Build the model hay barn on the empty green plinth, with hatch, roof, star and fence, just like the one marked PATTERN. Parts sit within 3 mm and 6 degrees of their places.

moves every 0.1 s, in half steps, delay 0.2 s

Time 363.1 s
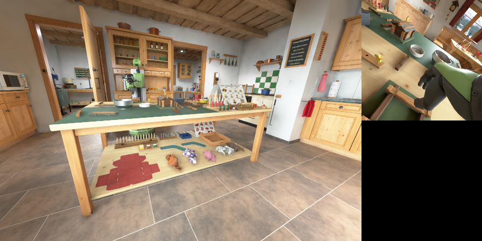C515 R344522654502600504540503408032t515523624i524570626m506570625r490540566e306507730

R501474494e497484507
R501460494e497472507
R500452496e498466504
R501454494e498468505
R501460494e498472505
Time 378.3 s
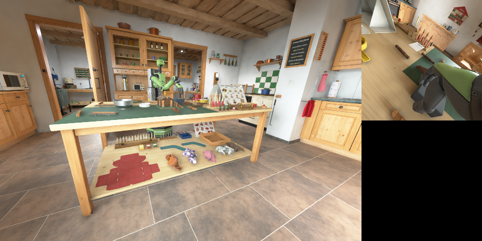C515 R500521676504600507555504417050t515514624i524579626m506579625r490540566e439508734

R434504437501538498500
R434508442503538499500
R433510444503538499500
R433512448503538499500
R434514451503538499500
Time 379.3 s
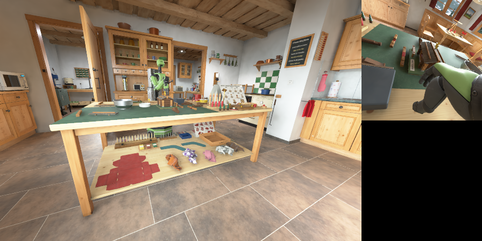C515 R457524647514599506488508401050t515514624i524579626m506579625r490540566e413509718

R436518462500538500500
R436518462499538502500
R435518464499538502500
R437516465499538502500
R436516467497538501500
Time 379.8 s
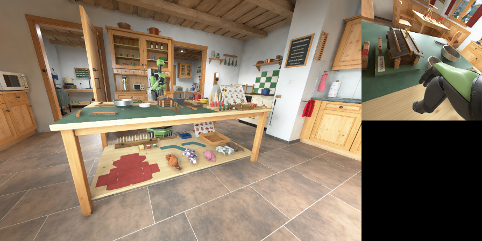C515 R436528639516599501455508411050t515514624i524579626m506579625r490540566e401508715

R434514466497538503500
R434512466495538502500
R433508468495536502500
R433504468492536503500
R431502469492536503500
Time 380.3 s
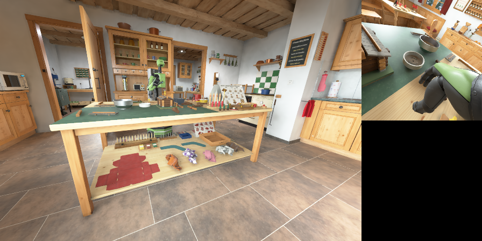C515 R413531633515599492428506431050t515514624i524579626m506579625r490540566e390507713

R431502469490538502500
R436506471490536502500
R452520474492528503500
R471538476494520504500
R494542480
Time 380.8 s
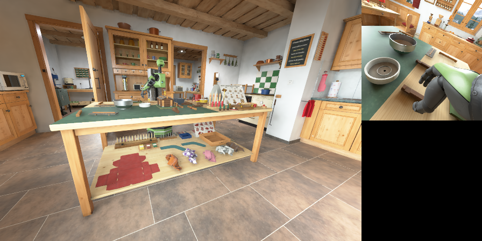C515 R392532629510598480411500455050t515514624i524579626m506579625r490540566e379505712

R510534483
R519520482
hold
R520506480
hold
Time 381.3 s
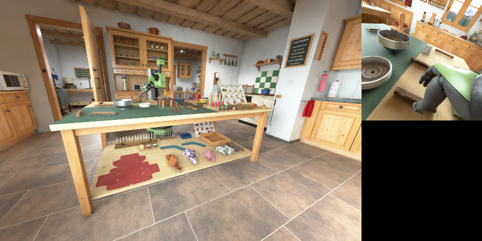C515 R388538628508597478409499459050t515514624i524579626m506579625r490540566e378507713

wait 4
R519516482t500506500i500495500m500495500
R518530484
R518546484500502500500t500506500i500495500m500495500
R518550484t500501500i500499500m500499500
R520546485500500500500t500505499i500497499m500497499
R521534483t499502500i500497500m500498500
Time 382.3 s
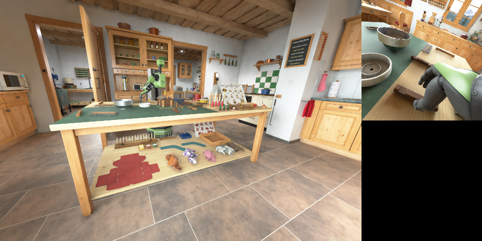C515 R388544629509597478409499459039t515520624i524574626m506574625r490540566e378509715

R519520482t500504499m500497499
Rt500500501m500499500
R520508480
Rt500502501i500496500m500497501
Rt500505500i500495500m500496501
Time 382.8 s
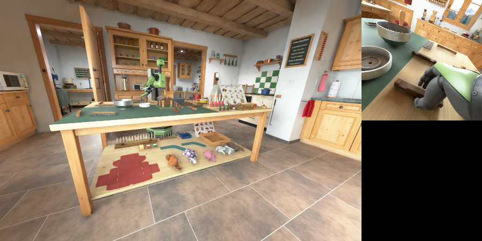C515 R388549629509597478409500459033t515523624i524571626m506571625r490540566e378511716

Rt500506500i500494500m500495500
Rt500506500i500494500m500494500
Rt500505500i500494500m500494500
Rt500505500i500494500m500495500
Rt500501500i500499500m500494500
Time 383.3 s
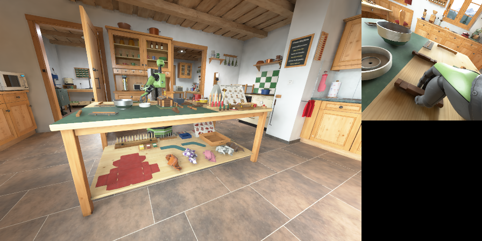C515 R388549629509597478409500459019t515530625i524563626m506564626r490540566e378511716

Rt500506498i499497499m500498499
Rt501512496i499495498m500496497r500500498
Rt501519494i499492497m500494496r500500497
R519508482r500500497
Ri499491497m499492497r500500497
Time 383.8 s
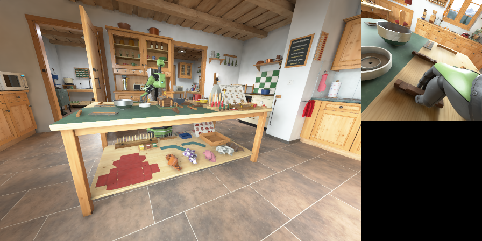C515 R388549629509597478409500459016t515531624i524562626m506562625r490540565e378511716

Rt502516495r500500497
Rr500500497
Rr500500497
R520506480
R521500477500500500500r500501497
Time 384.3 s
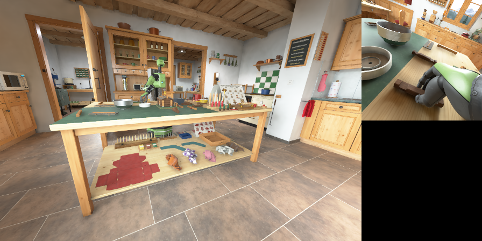C515 R388549629509597478409500459015t515531624i524561625m506562625r490540559e378511716

R525492474
R528482473499500497500
R528472473r500501499
R529452474500498500500
R534432474500496500500
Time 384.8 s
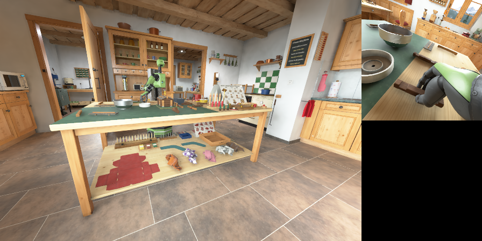C515 R389546628511597478409501459015t515531624i524561625m506562625r490541556e379509715

R543420473500490500500
R550414472500484500500
R554412474500480500500
R551412475499478502500
R546420477499480502500
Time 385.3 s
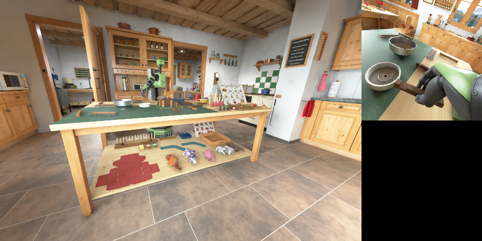C515 R395526625514597479413502451015t515531624i524561625m506562625r490542556e381503711

R540432479497484501500
R533450480498490499500
R528466482500494500500
R523484484
hold
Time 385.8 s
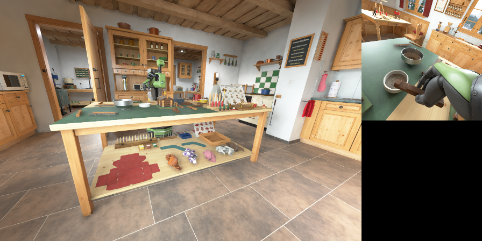C515 R401509624517597480421501438015t515531624i524561625m506562625r490542556e385496707

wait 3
B500500499
B500500498
B496500490
R518496484499500502500 B487500475
R514494484 B477501458
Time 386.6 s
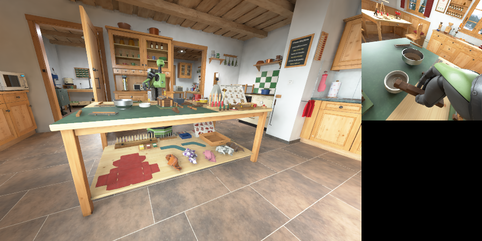C515 R401508625517597480421501438015t515531624i524561625m506562625r490542556e385496707

R507492485 B469502444
B465502435
B464502435
B466502439
Rt503517495i498491497m500493497r500501500 B472502449
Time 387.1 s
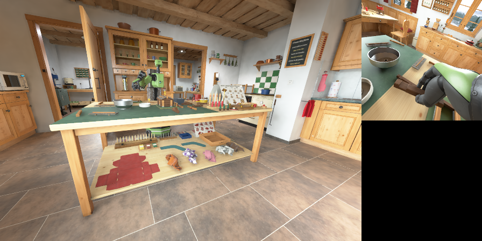C515 R359508636513597478413501451015t515531624i524561625m506562625r490542556e356496720

B480501464
R517498477 B490501485
R522500475 B491500501
B481500508
B469500511
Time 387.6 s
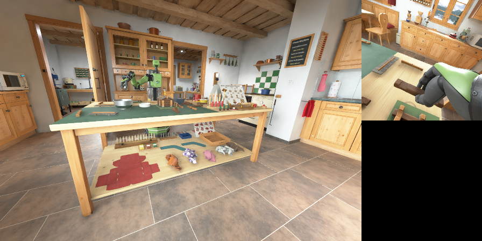C515 R319508654510596475406501466015t516531625i524561625m506562625r490543556e331496737

B465500511
B474500510
hold
hold
hold
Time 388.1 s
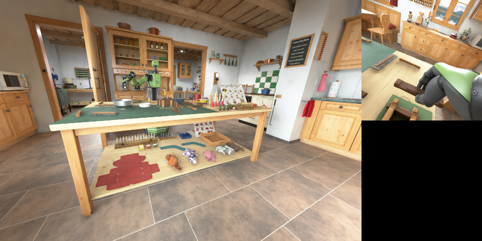C515 R318507664511596476407501463015t516531625i524561625m506562625r490543556e327496747

hold
hold
hold
hold
hold
